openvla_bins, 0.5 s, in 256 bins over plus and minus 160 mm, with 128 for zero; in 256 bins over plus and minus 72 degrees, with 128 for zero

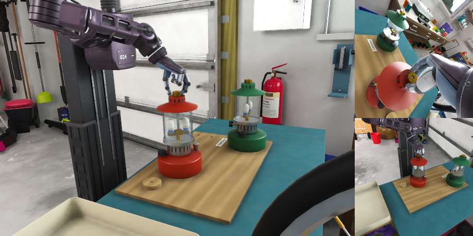R -5 -87 912, 3 96 28, 100 -2 -3, 29, tips 11 18 104, 20 60 105, 4 60 105, -7 34 47, -18 35 43. Base. Camera 1281, -4 -96 -28

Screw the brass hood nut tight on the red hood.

129 128 127 125 57 108 91 129 128 128 128 127 128 129 128 129 127 128 131 128 128 130 128 128 128
